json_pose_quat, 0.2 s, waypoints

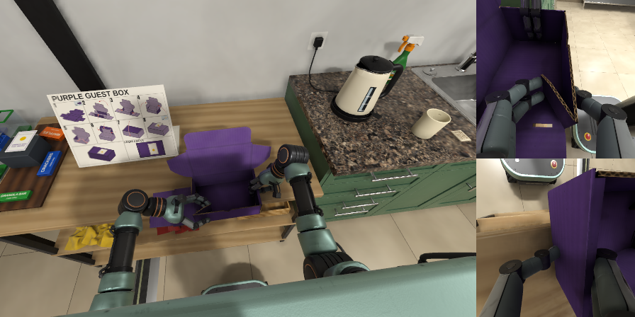R 466 -126 825, 0 38 -92, 0 92 38, 1, tips 0 -1 137, 12 17 147, -12 17 147. L 401 71 845, 2 -82 -57, -100 -2 0, 35, tips 0 27 145, 12 -27 147, -12 -25 146. Base. Head -7 54. Camera 125 -9 1532, 58 -7 -81, -12 -99 0
{"right": {"position": [0.466, -0.126, 0.825], "rotation": [0.001, -0.001, 0.981, 0.196], "gripper": 0.001, "thumb": [0.000, -0.001, 0.137], "index": [0.012, 0.017, 0.147], "middle": [-0.012, 0.017, 0.147]}, "left": {"position": [0.401, 0.071, 0.845], "rotation": [0.324, 0.634, -0.620, 0.329], "gripper": 0.035, "thumb": [0.000, 0.027, 0.145], "index": [0.012, -0.027, 0.147], "middle": [-0.012, -0.025, 0.146]}, "base": [0.000, 0.000, 0.000], "head": [-0.121, 0.942]}

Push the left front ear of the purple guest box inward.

{"right": {"gripper": 0.000, "thumb": [0.000, 0.010, 0.132], "index": [0.012, -0.003, 0.138], "middle": [-0.012, -0.002, 0.138]}, "left": {"position": [0.401, 0.072, 0.845], "rotation": [0.324, 0.634, -0.620, 0.330], "gripper": 0.034, "thumb": [0.000, 0.026, 0.145], "index": [0.012, -0.026, 0.147]}}
